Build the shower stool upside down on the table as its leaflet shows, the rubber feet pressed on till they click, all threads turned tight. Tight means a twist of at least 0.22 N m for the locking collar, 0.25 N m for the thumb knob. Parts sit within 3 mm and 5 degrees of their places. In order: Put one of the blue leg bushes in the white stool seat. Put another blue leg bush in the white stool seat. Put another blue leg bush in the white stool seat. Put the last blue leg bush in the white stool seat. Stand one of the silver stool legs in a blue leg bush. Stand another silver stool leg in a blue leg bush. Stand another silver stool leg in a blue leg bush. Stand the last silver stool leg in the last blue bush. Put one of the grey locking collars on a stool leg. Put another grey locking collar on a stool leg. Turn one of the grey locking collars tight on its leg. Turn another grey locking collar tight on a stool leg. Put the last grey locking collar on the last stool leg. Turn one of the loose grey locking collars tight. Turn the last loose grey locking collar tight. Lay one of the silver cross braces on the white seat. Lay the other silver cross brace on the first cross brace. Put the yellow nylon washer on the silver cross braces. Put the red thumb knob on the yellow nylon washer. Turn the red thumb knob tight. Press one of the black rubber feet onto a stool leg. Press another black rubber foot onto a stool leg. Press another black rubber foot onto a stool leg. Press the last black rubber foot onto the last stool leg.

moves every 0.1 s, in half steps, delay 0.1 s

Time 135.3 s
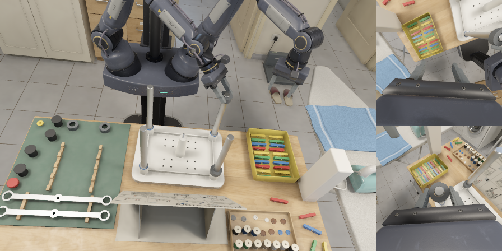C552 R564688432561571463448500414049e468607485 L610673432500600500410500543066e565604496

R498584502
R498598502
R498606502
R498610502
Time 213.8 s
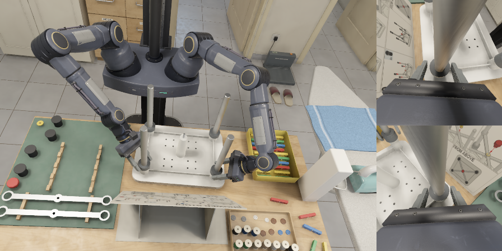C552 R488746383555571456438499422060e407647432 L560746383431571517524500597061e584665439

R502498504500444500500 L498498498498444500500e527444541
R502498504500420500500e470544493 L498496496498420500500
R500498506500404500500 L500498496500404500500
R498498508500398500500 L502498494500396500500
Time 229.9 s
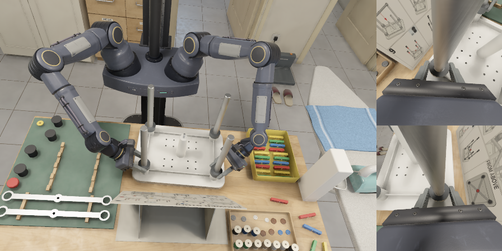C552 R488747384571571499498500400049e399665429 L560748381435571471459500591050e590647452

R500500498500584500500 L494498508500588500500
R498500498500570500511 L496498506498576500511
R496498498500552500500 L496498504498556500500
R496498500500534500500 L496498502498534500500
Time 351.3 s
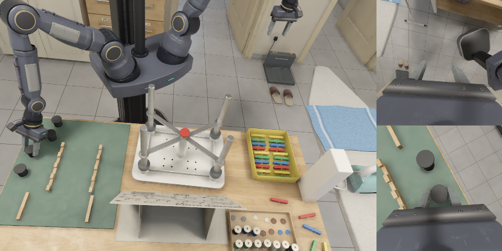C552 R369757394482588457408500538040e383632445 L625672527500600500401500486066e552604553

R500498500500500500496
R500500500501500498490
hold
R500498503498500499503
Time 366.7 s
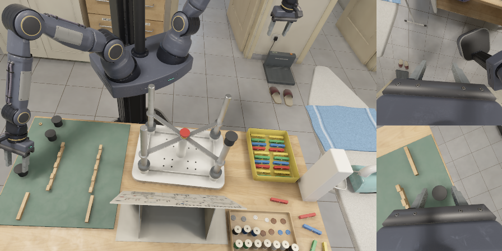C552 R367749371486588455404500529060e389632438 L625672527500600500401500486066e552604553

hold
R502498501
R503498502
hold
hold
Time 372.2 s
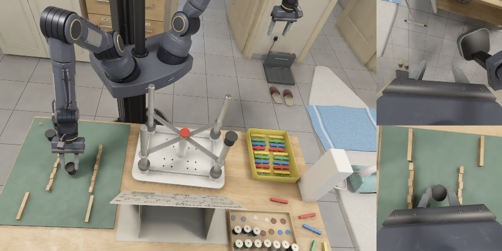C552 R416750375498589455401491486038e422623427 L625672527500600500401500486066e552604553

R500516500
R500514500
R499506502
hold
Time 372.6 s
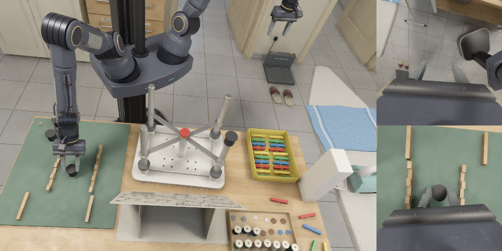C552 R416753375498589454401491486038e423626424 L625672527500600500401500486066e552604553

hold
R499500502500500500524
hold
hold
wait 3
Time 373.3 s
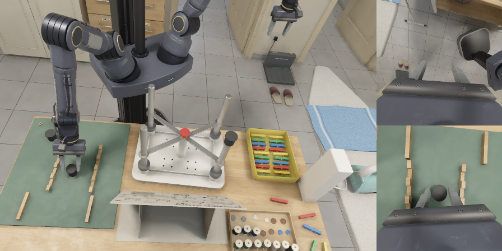C552 R415754375498589454401490486052e423626423 L625672527500600500401500486066e552604553

hold
hold
R500508500499500494500
R500516500500500487500
R499518502499500484500
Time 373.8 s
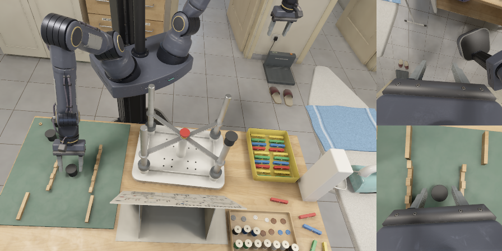C552 R416754375499589454401492486062e422627423 L626672527500600500401500486066e552604553

R499512502498500489500
R499506502498500493500
R502500501
hold
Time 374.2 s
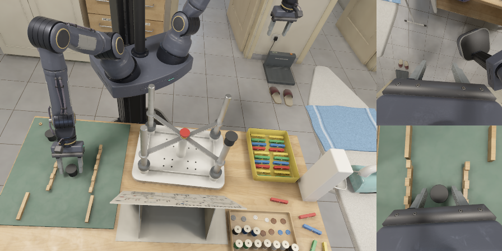C552 R415757375506588453401500486062e413630423 L625672527500600500401500486066e552604553

R500498500500500500474
R499498502
hold
hold
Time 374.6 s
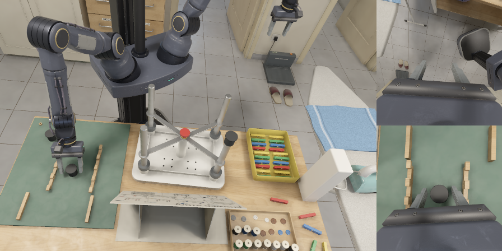C552 R415757375506588453401500486062e412630423 L625672527500600500401500486066e552604553

hold
hold
hold
R499500502
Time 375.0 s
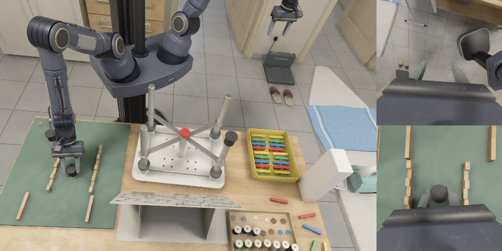C552 R416757375506588453401500486039e413630423 L625672527500600500401500486066e552604553

hold
R499500502500500500497
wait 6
R499472502500500500496
R503444502500498500508
R524418501500488503500
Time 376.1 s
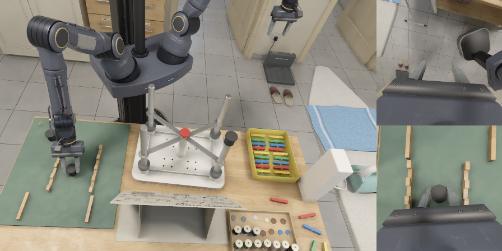C552 R415756375506588453401500486037e412629425 L625672527500600500401500486066e552604553

R548408503502480504500
R568408509504480508500
R581412516504484511500
R592416524504488511500e548448556
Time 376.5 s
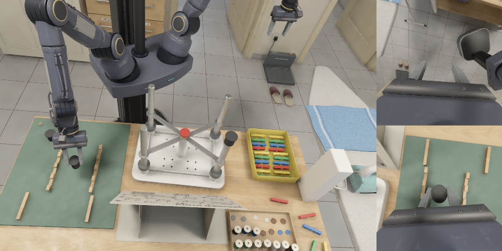C552 R424738376508589456403497475037e411617438 L625672527500600500401500486066e552604553

R595422534503490510500e531458558
R596426539502486507500e516468555
R602426544504482505500e504476551
R606428549503474502500
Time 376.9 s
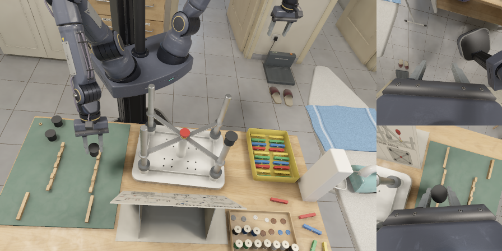C552 R444721381506591458406491466038e419607451 L626672527500600500401500486066e552604553

R610432553503468500500
R612436557502462497500
R614438558503458492500
R612442557504454488500
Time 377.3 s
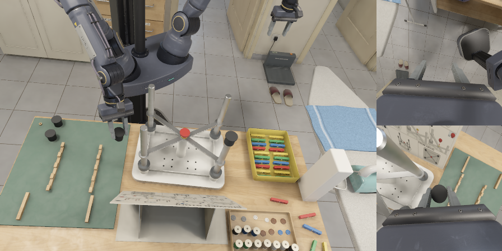C552 R468706392514591462416490447038e418604459 L625672527500600500401500486066e552604553

R617444558505452486500
R618444559505452486500
R618446559505456486500
R618446559505460486500
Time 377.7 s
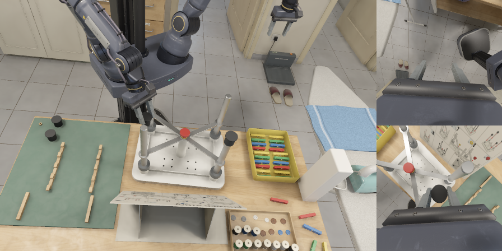C552 R492694403532591472437498422038e418603461 L626672527500600500401500486066e552604553

R620448557506464489500
R616450555503474492500
R616452552500482493500
R620452550499490494500
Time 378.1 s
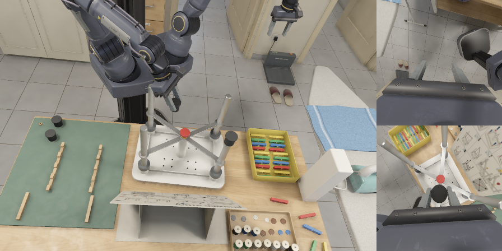C552 R517684414543589485459504409038e425604454 L626672527500600500401500486066e552604553

R618456546
R616458545497500500500
R614460541494504501500
R602466534494506501500
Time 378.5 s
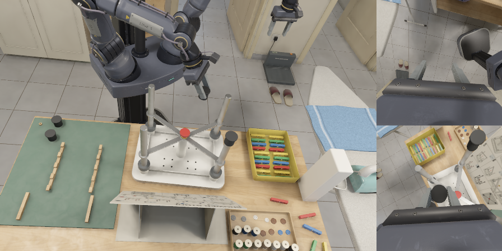C552 R543674424545588486463504407038e441606448 L626672527500600500401500486066e552604553

R588472526
R570482520497502500500
R552492514
R530508507498500499500
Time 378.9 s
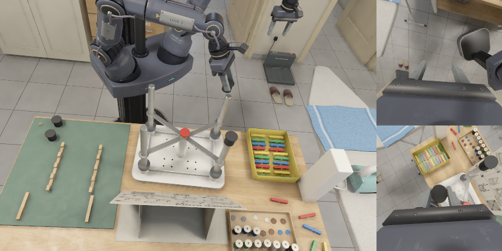C552 R562669429543588482460501408038e459609448 L626672527500600500401500486066e552604553

R512522501498498499500
R500518500
hold
R496498502
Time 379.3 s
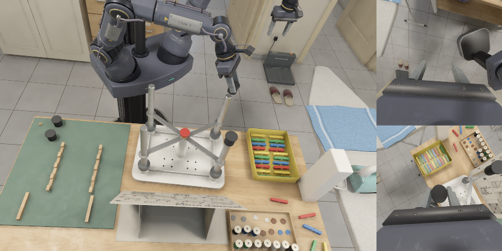C552 R567672430544588482461500408038e464611447 L626672527500600500401500486066e552604553

hold
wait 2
R494498501
R493498500
hold
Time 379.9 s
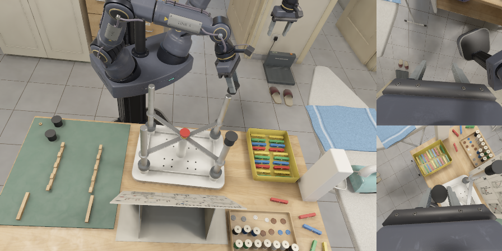C552 R567672430544588482461500408038e463611447 L626672527500600500401500486066e552604553

hold
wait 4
R494510501
R493522502501500498500
R492524501
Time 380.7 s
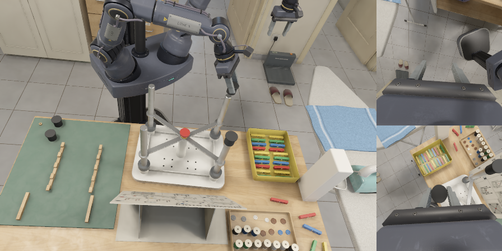C552 R566673430544588482461500408038e463611447 L626672527500600500401500486066e552604553

R492520501
R494512501
R497508500
R497504500500500500508
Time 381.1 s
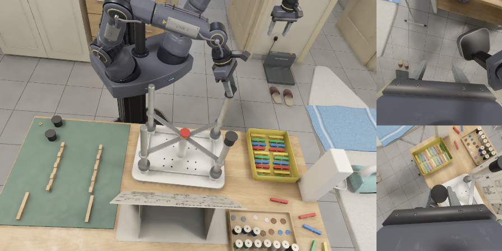C552 R566677431544588482461501408039e463611447 L626672527500600500401500486066e552604553

R496500499500500500508
R496500499500500500508
R497500500500500500508
R497502500500500500508
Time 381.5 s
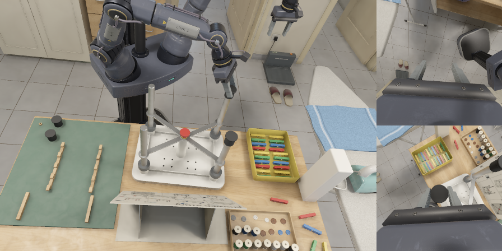C552 R566678431544588482461501408042e463611447 L626672527500600500401500486066e552604553

R497504500
R497504500500500500508
R497506500
R497504500
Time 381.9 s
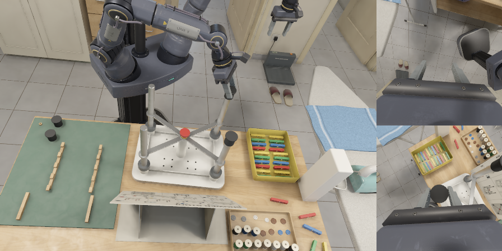C552 R566679431544588482461501408042e463611447 L626672527500600500401500486066e552604553

R497504500501500498508
hold
hold
hold
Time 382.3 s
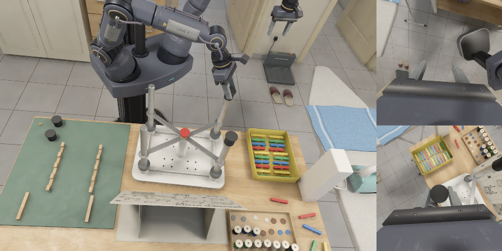C552 R566680431544588483461502408043e463611446 L626672527500600500401500486066e552604553

R497508500498500499490
R496518502
R496522502
R497518500
R497516500
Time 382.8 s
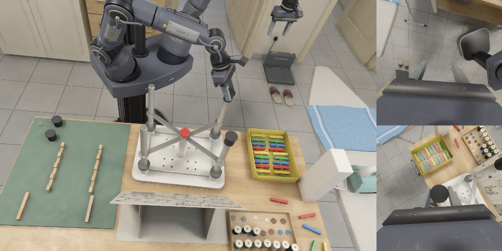C552 R566683431544588482461501408042e464612446 L626672527500600500401500486066e552604553

R497516500
R497520500
R497526500e507510488
Re507510488
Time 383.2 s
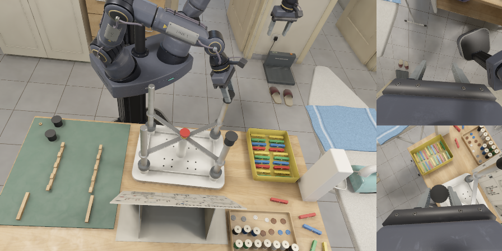C552 R566685431545587482461501408042e464612446 L625672528500600500401500486066e552604553

hold
hold
R497516500
R497508500
R497500500
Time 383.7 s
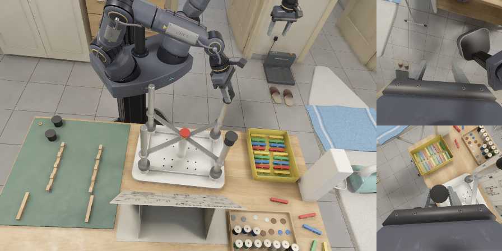C552 R566685431545587482461501408042e464612445 L626672527500600500401500486066e552604553

R497494500
hold
R497492500
hold
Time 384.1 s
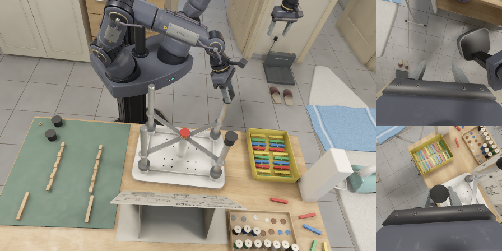C552 R566685431545588482461501408042e464612445 L626672527500600500401500486066e552604553

hold
R496492502502500501518
hold
hold
hold
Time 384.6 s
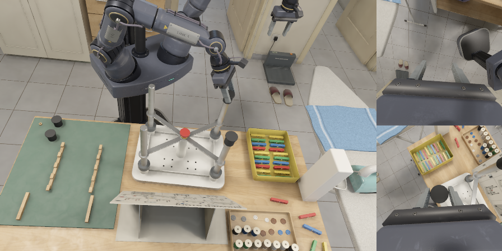C552 R566684431545588482460501408053e464612445 L626672527500600500401500486066e552604553

hold
hold
hold
hold
R496474499
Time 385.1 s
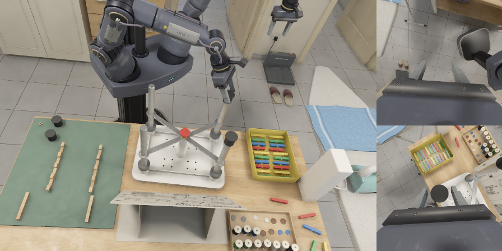C552 R566684431544588483460502408060e464612445 L626672527500600500401500486066e552604553

R488450496500500500503
R450450487501500498500
R404470475504498498500
R376494462506496499500
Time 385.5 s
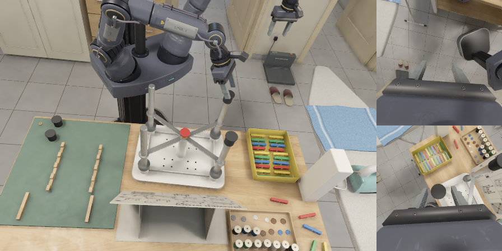C552 R562677430544588483461502408060e459610446 L626672527500600500401500486066e552604553

R372510457507492498500
R376524455508492499500
R376528455508492499500
R376534452508494499500
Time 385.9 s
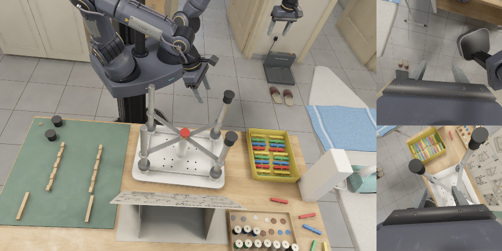C552 R536678421546588489465507407063e436606447 L626672527500600500401500486066e552604553

R380534453507496500500
R379538451507500500500
R376540452507504500500
R376542452504508501500
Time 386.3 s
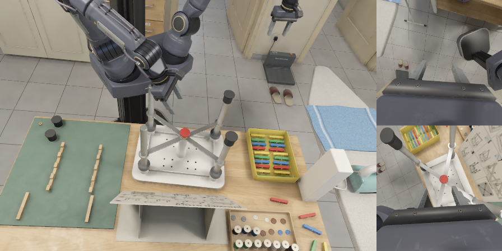C552 R511685412547588495467512406063e421605453 L626672527500600500401500486066e552604553

R379542454502512501500
R378546456500518503500
R376548459500522503500
R375550463499526504500
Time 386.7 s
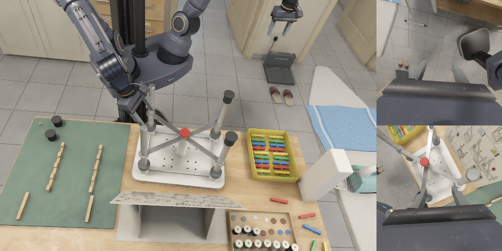C552 R485695402547588493459515410063e415604460 L626672527500600500401500486066e552604553

R374550468496530505500
R375550473496532505500
R371554478496534505500
R374554485494534505500
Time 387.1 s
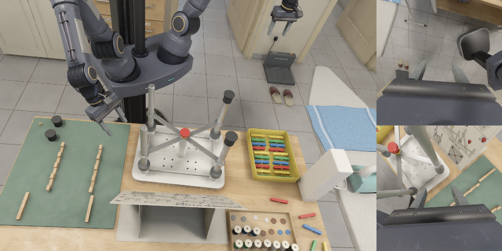C552 R459706396542589482441512420063e414604463 L625672527500600500401500486066e552604553

R376554492494536505500
R373556502494536505500
R374558511495534506500
R374560518495534506500
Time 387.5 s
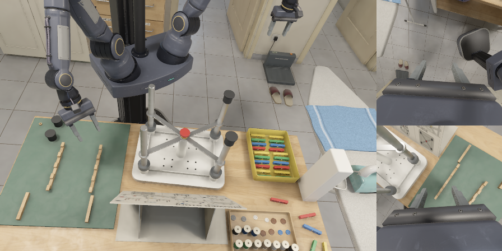C552 R433717394533589469422507438063e412605462 L625672527500600500401500486066e552604553

R378560526495534504500
R382560537495532504500
R388562546496532505500
R392564554496532505500e441534488
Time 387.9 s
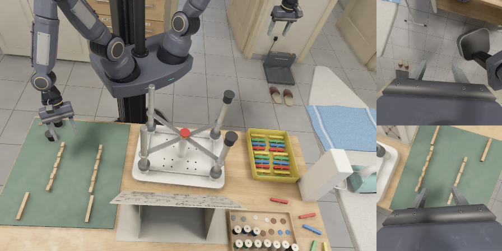C552 R407730399522589460409503458063e407608457 L625672527500600500401500486066e552604553

R402560557498530503500
R418554556498528503500
R442546544499526502500
R466538529499520502500
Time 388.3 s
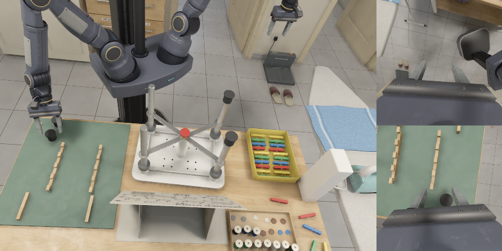C552 R387743411510588454402501479063e395616455 L625672527500600500401500486066e552605553

R485528514499512502500
R495514506
hold
hold
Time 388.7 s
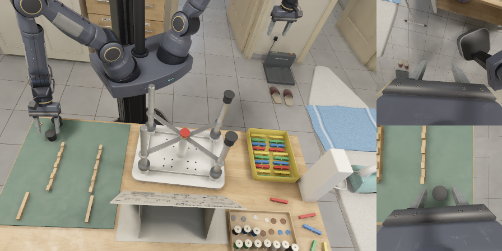C552 R383749415505588453401500489063e389621453 L625672527500600500401500486066e552605553

R500500500
R500500500
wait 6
R502500501
hold
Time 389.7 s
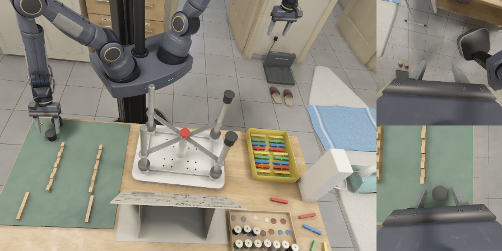C552 R383749415505588453401500489063e389621453 L625672527500600500401500486066e552605553

hold
hold
R500516503
R499534502
R499538502
